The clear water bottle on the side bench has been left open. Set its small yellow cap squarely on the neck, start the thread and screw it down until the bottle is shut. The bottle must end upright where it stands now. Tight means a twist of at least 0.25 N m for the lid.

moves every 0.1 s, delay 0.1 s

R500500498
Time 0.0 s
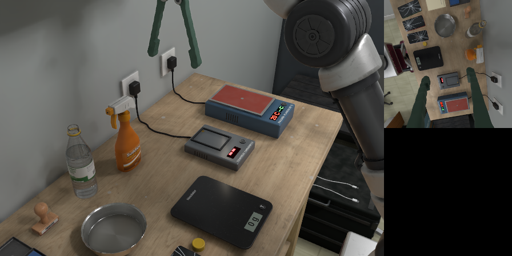C535 R489590441500600500414500551096e548551386

R499501498
R497505496499499499500
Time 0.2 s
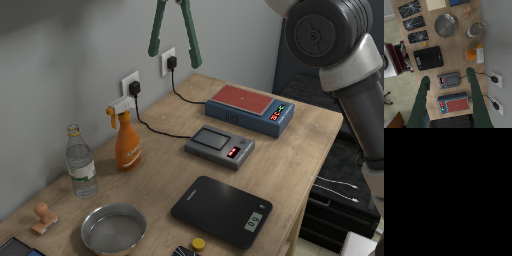C535 R489590441500600500414500551096e548550386

R496512492497497499500
R494521488495495498500e497505507
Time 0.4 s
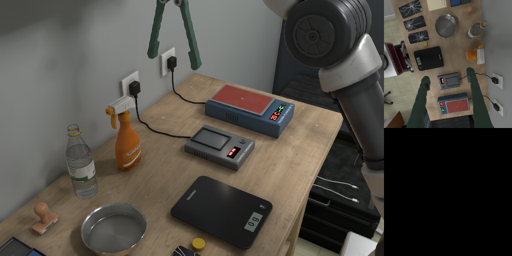C535 R488591440500600499413501550096e547551386

R493529483493494497500e493507505
R491536478491493497500e491507504
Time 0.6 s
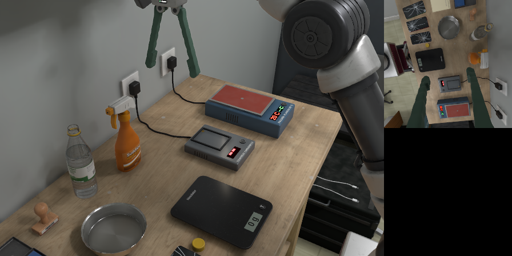C535 R487596438502600494411505546096e547551385

R492543474489493497500e490507503
R495547471487493497500e489508501
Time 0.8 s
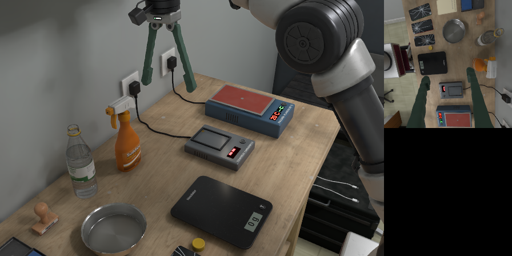C535 R485605433505599487409510540096e544552384

R497548468487493497500e488508500
R500551464486494498500e486508497
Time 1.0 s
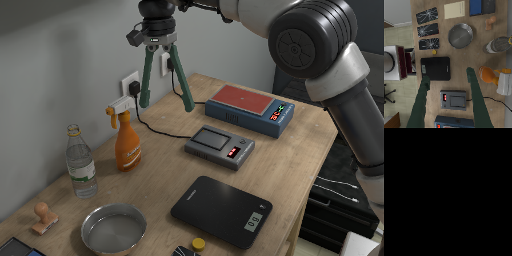C535 R485615427508597477407516534096e541553382

R503550462485496499500e486508494
R506550461486498500500e485509493
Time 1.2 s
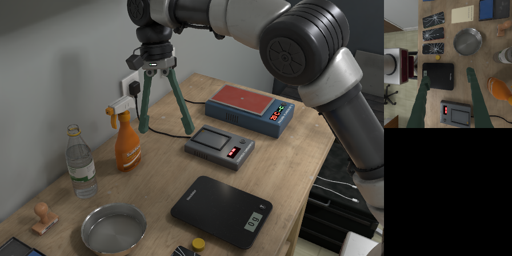C535 R485627419511594467406520528096e538554380

R508547463487500502500e486508491
R509542465489502503500e486508489
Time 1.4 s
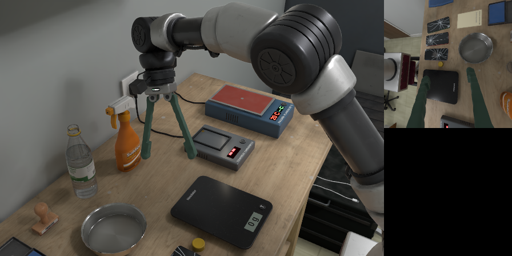C535 R487638410511590458406523525096e534556376

R511539468491504504500e486508488
R512536471493506504500e486508486
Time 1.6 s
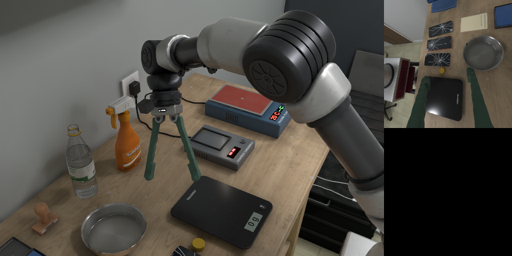C535 R489647403507586450406522525096e531557372

R513532474495508505500e487508486
R513527479498509505500e490507486
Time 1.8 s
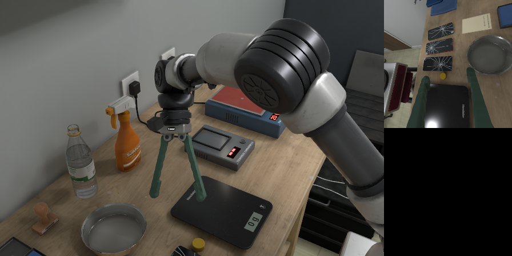C535 R492655397501584445407520529096e527558366

R513523484501509505500e491507486
R512520488503508506500e491506487
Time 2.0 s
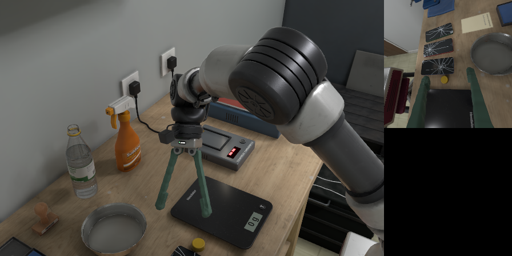C535 R495660393493583445408516536096e525560361

R511517491504508506500e492506489
R511513493504508504500e494506492
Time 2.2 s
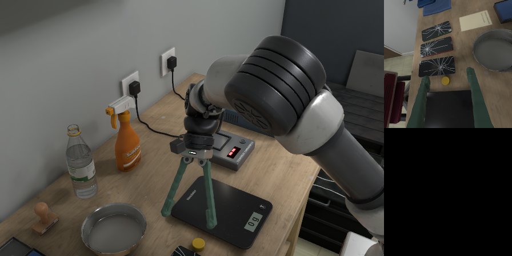C535 R497665391485584447410511542096e523560356

R510510496505507503500e495505495
R508507497505506503500e496504497
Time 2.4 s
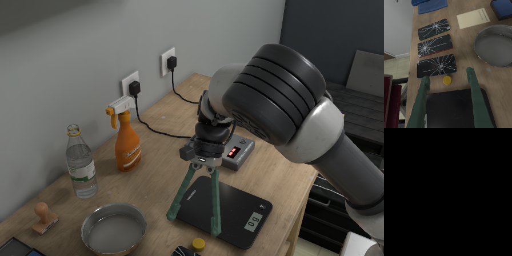C535 R500667390480585451413507548096e522561351

R506505498504505503500e496504501
R504504499503503502500e496504505
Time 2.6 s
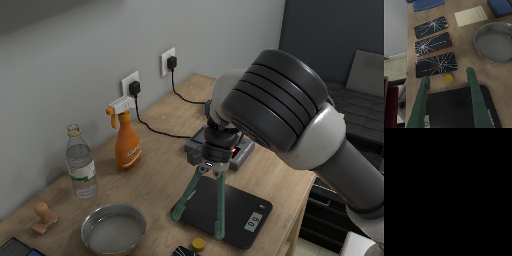C535 R501669390475586455415502552096e522562348

R503502500e497503509
hold
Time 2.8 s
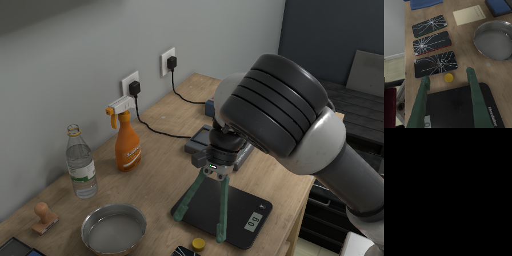C535 R502669390473586457416500554096e521562346

hold
hold
hold
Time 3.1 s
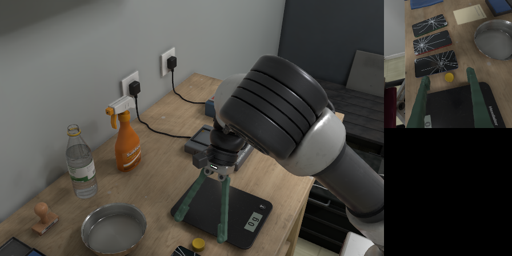C535 R503670390473586457416500554096e521563345

R499500498
R498500498
hold
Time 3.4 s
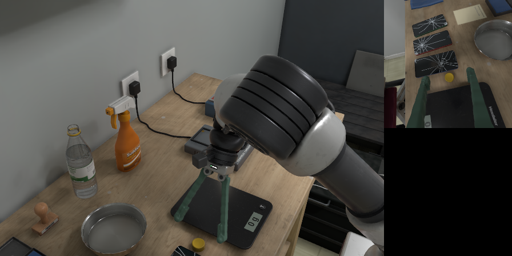C535 R503670390473586457416500553096e521563345

R499499498
hold
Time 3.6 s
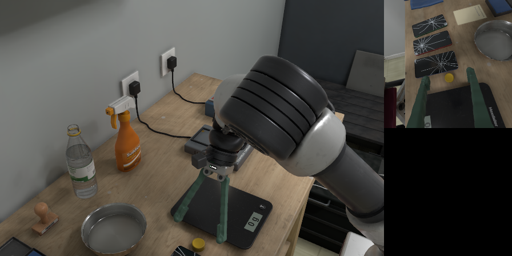C535 R502670390473586457415500553096e521563345

hold
R500507500501501500460
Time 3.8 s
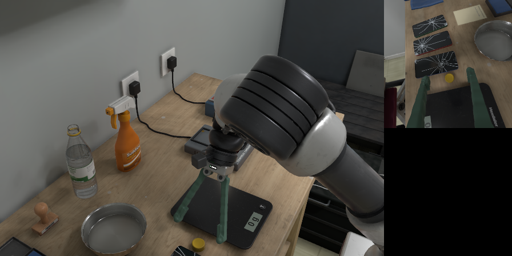C535 R502669390473586457415500553096e521562345

R500514500501501500460
R500516499500500500460
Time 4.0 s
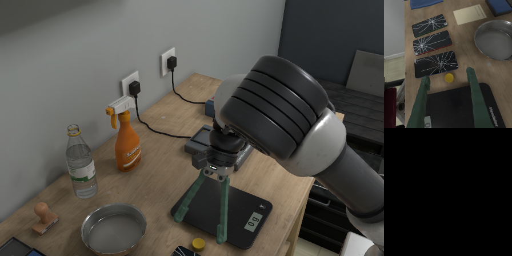C535 R502670390473586458416500554096e521563345

R500516499500500500481
R500514499
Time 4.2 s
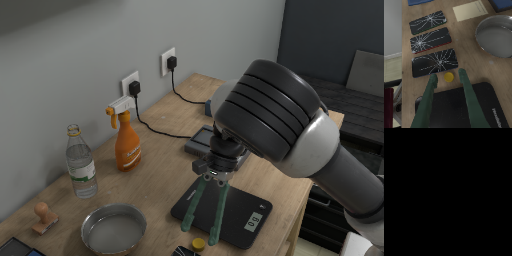C535 R503674390473587458416500554051e519565346

R499512499e490511516
R499508499
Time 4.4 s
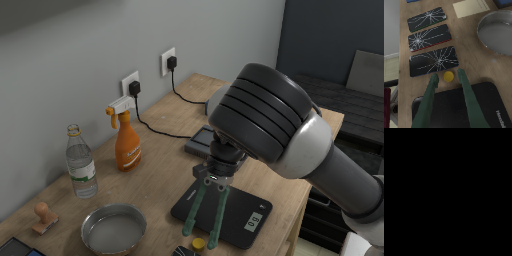C535 R503678390473587458416500554050e517567348

R499505499
hold
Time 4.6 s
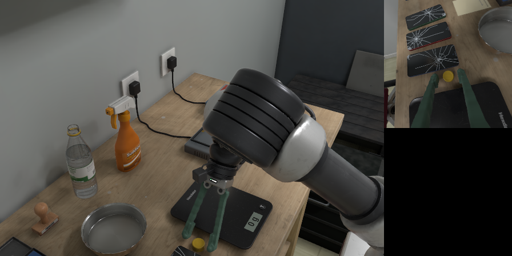C535 R503680390473587458416500554050e516568348

hold
R499500499500500500460
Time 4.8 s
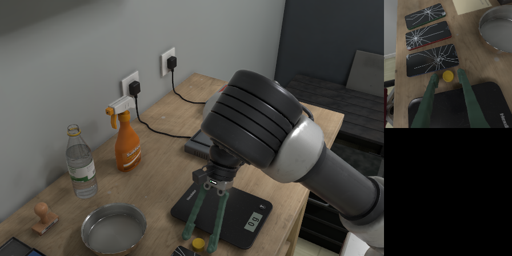C535 R503680390473587458416500554050e515569348

R499500499500500500460
R499500499500500499460
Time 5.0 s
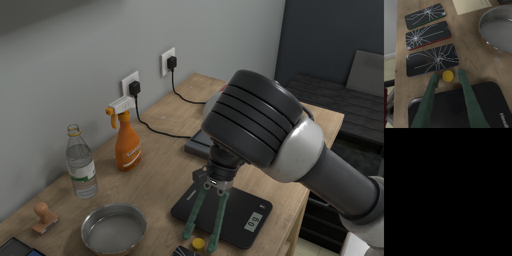C535 R503680390473587458416500554047e515569348

R499499499500500499469
hold
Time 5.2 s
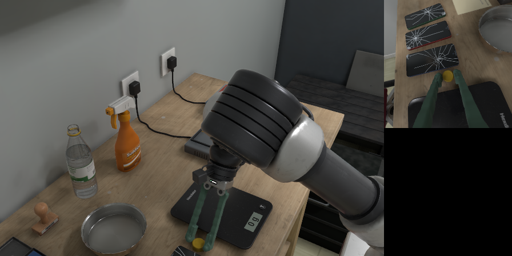C535 R503680390473587458416500554030e515569348

hold
R500500499
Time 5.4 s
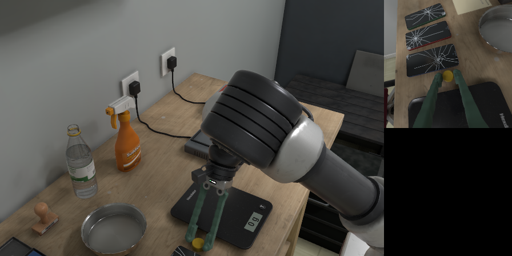C535 R503680390473587458416500554030e515569348

hold
hold
hold
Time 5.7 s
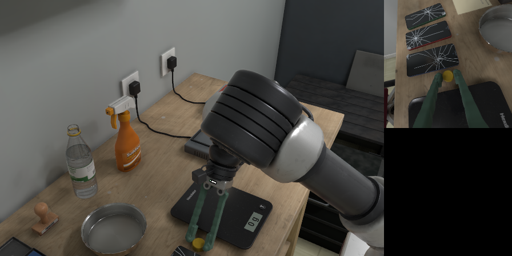C535 R503680390473587458416500554030e515569348

hold
R498492499501501500500
R497483500501502500500
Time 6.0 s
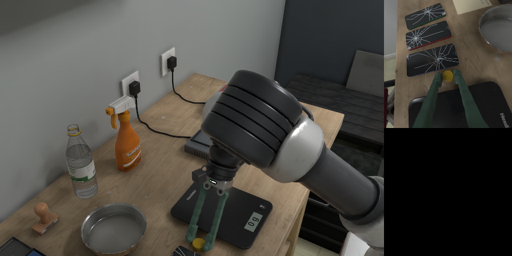C535 R503680390473587458416500554030e515569348

R496471501500504500500
R493461503500505500500e517481503
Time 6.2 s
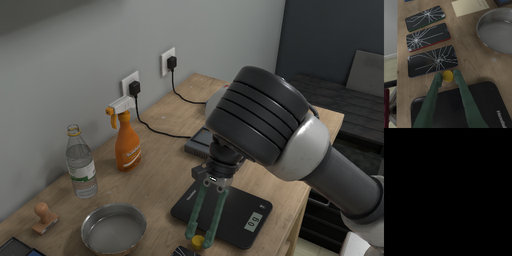C535 R502677390473587459417500555030e518566347

R488451505500506500500e520480500
R483445508500508500500e521480501
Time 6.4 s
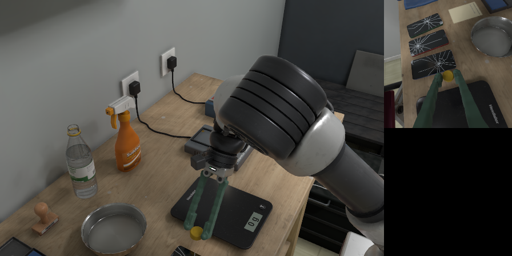C535 R501669391471587460419500559030e522561344

R478446511500509500500e517485506
R472448515499509500500e510490511
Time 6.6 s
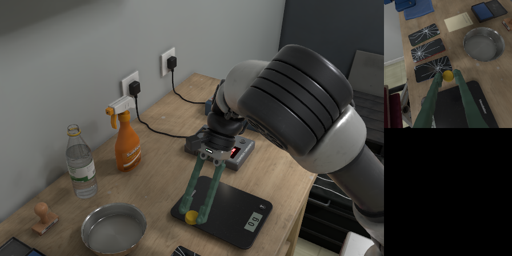C535 R498657393468587462423500563030e527557341

R465453519499508500500e501498517
R461459522500508501500e494504523
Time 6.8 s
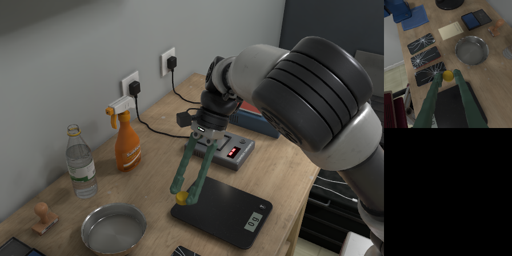C535 R492645396466587464427500569030e530554340

R455465525500509501500e488509528
R452471528500509501500e483513534
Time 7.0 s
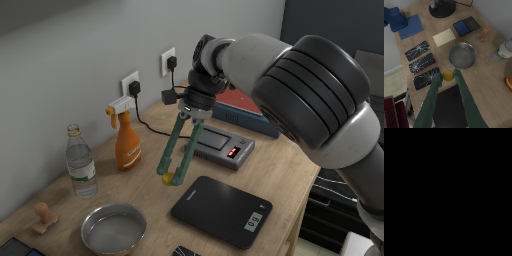C535 R484636401465587466431500572030e529555341

R450478530500509501500e480518538
R449484530500509502500e480521542
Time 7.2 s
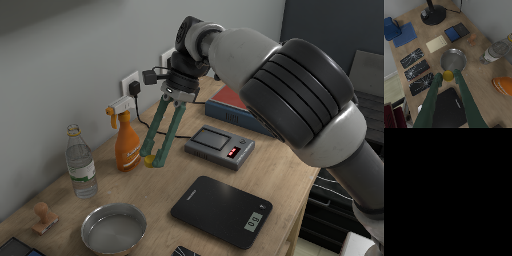C535 R474629407463587469436500577030e526558345

R446488531500509502500e480525546
R446491532500509502500e482527550
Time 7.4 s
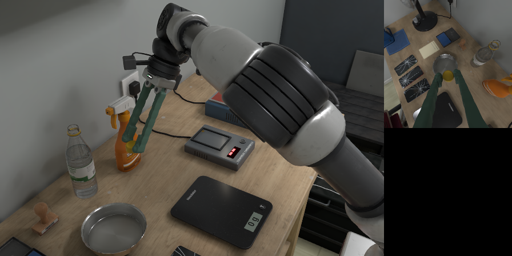C535 R464625414461587471441500581030e521562351

R446495532500509502500e485529554
R447497531500509502500e490531559
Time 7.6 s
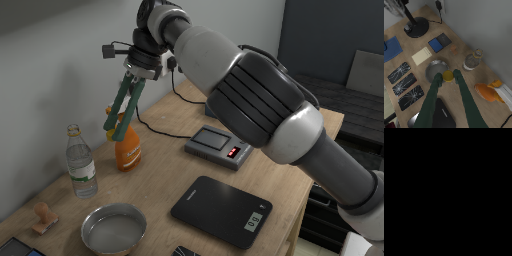C535 R452623421459588474446500584030e516568359

R454499528500508502500e495531559
R463500523500507502500
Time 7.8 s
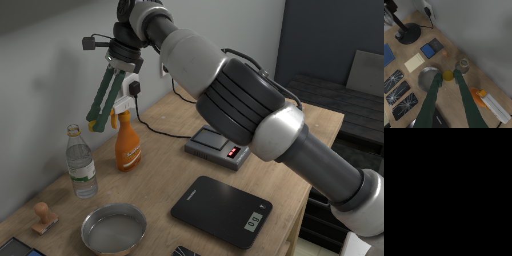C535 R441621428458588476451500587030e513575370

R472501517499505502500
R480501511499503502500
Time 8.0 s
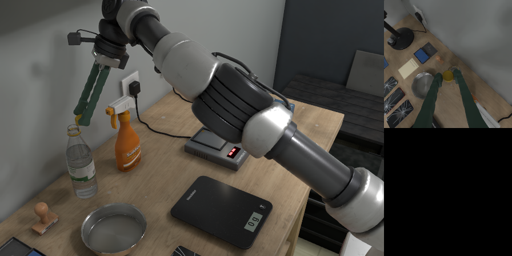C535 R433621433457588479456500590030e512581379

R489501506
R496501501
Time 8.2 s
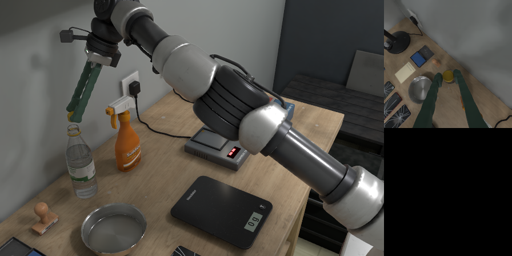C535 R428621436456587479458500591030e513586387

R500501499500501501500
hold
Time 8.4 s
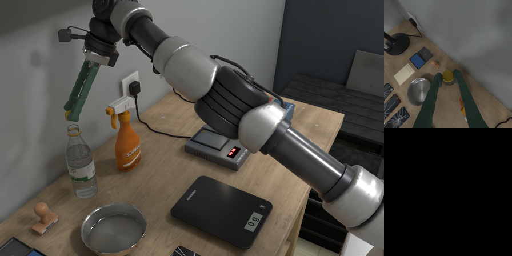C535 R427621436455587479458500591030e514587389

hold
R501506496499496504500
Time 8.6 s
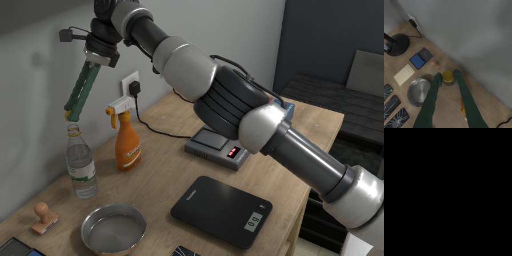C535 R428622436454586479459500591030e513586387

R503511493496492508500
R503512493495493509500
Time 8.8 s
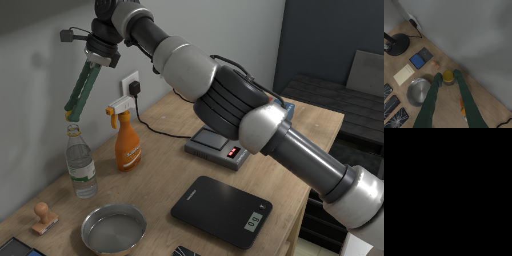C535 R428622436453585478457500590030e513585386

R502509498496495508500
R500506499497497505500
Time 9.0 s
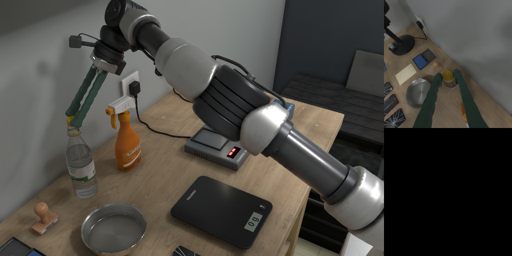C535 R429625435448581472452500588030e513584384

R500504499
R498502497
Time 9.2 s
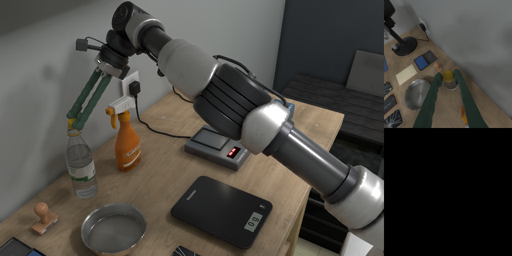C535 R429626435445577468450500586030e513583384

R497500496
R497500497
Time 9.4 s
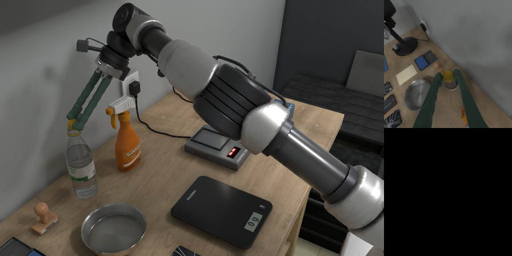C535 R429627435445577468450500586030e513584384

R497501497
R498502498502500496500
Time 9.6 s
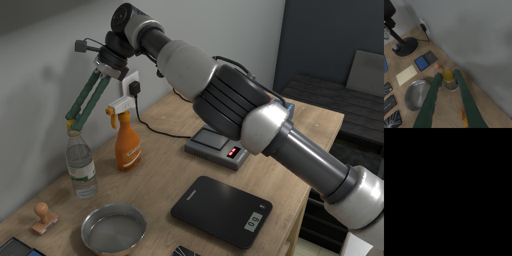C535 R428627434445577468450500586030e513584384

R499503498505500493500
R500504499505500491500
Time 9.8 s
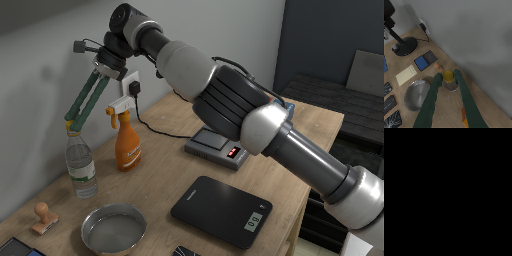C535 R428627434447579469449500586030e513585384

R500504499504500492500
R500504500503500495500
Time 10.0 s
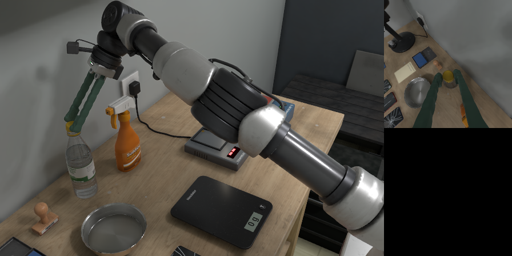C535 R427628434453584472450500586030e512587386

R500502499502501498500
hold
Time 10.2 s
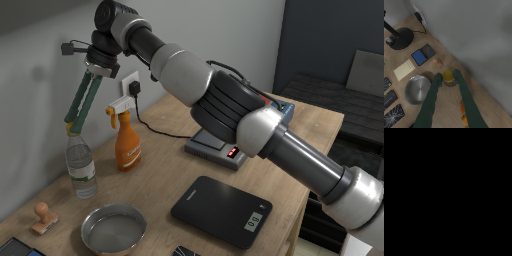C535 R427629434456586474449500586030e512588387

R500503499501500499500
hold
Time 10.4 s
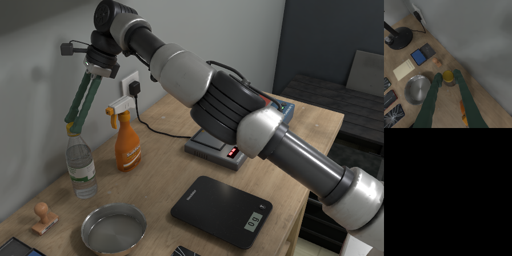C535 R428629434456586475450500587030e512588386

hold
R499506499500505500500
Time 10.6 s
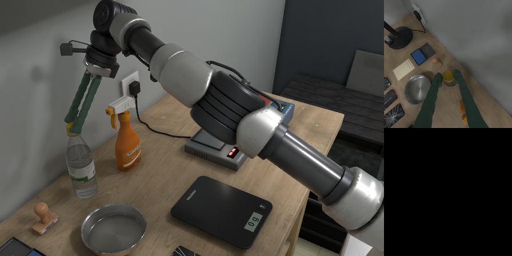C535 R428629434457587475450500587030e512588387

R499509499500510499500
R498512499501517499500e494493475
